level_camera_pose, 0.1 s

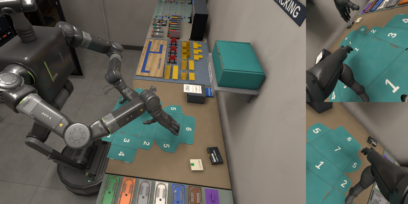R 51 763 548, -24 97 2, 97 24 -5, 96, tips 15 -36 106, 21 130 107, 4 130 108, -13 131 104, -31 124 85. L -108 832 737, 7 100 -4, -88 8 46, 96, tips 15 36 106, 21 -130 107, 4 -131 108, -13 -131 105, -31 -125 83. Base. Camera 1733, 2 72 69, 100 -2 0
R513691387476597502597524495096t500500500i500500500m500500500r500500500l500500500 L473708434507600496412508546096t500500500i500500500m500500500r500500500l500500500 B500500500

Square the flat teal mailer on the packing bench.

R506695386492600501600508499096i500501500l500500499 L485708440509599495412510546096t499500500m500501501
